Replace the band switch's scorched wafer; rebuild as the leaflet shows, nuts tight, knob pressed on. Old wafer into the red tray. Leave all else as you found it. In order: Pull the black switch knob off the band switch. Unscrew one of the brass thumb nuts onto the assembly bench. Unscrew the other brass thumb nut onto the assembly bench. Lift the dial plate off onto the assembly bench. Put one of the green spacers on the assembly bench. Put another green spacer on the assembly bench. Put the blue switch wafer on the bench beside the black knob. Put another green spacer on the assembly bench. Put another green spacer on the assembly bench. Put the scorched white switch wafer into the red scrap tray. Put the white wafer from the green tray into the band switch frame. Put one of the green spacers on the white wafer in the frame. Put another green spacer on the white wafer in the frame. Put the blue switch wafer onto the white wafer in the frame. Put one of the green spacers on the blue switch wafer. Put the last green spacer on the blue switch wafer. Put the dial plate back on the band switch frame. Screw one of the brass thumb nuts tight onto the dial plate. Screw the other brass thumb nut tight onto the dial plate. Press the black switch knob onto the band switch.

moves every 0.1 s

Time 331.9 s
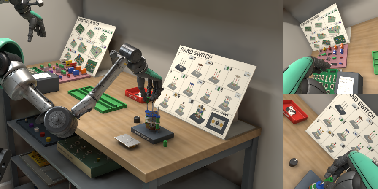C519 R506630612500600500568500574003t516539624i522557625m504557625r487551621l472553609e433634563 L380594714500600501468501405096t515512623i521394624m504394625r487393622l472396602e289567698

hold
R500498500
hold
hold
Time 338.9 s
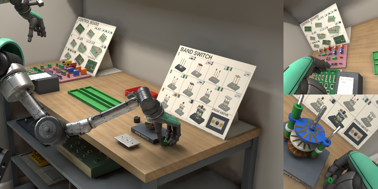C519 R522662584500600500579500561005t516538625i521558625m504557625r487553621l472554609e426641561 L380594714500600501468501405096t515512623i521394624m504394625r487393622l472396602e289567698

Rt500510497
R499498500
R500491500t500507498i499495499
R500482500
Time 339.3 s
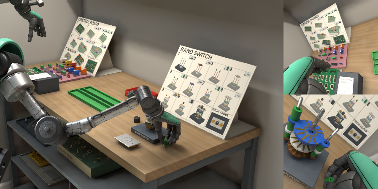C519 R522659584500600500579500561004t516539624i521558625m504557626r487552621l472553609e426641561 L380594714500600501468501405096t515512623i521394624m504394625r487393622l472396602e289567698

R500472500
R500466500
R500458500500499500500
R500451500
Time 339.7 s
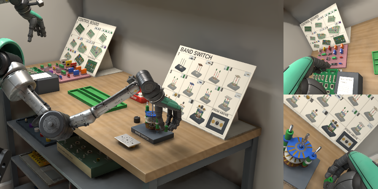C519 R522644584500600500579500561004t516538625i521558626m504557625r487552621l472553609e430636560 L380594714500600501468501405096t515512623i521394624m504394625r487393622l472396602e289567698

R499447503500498501500
R497449508500497501500
R492462521499493500500
R487478534500490500500
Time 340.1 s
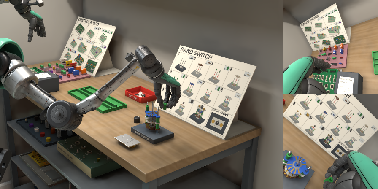C519 R520626590500600499574500567004t516538625i521558626m504557625r487552621l472553609e437627562 L380594714500600501468501405096t515512623i521394624m504394625r487393622l472396602e289567698

R487493535500490500500
R490502527500492500500t500509497i500495498
R494508516t500508497
R497511507501498501500
